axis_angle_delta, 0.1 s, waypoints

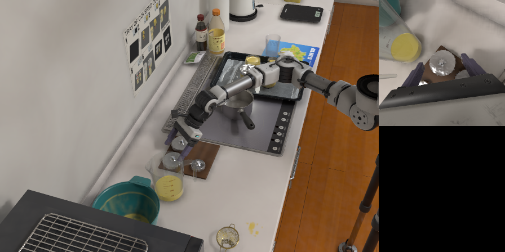R 882 210 61, 42 50 -75, 76 -64 0, 91. Base. Camera 386 1210 1196, 29 -68 -67, -94 -35 -6

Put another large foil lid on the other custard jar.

position: 0.0 -0.1 0.0; rotation: -0.53 0.06 -0.85 0.4
base: 0.0 0.0 0.0
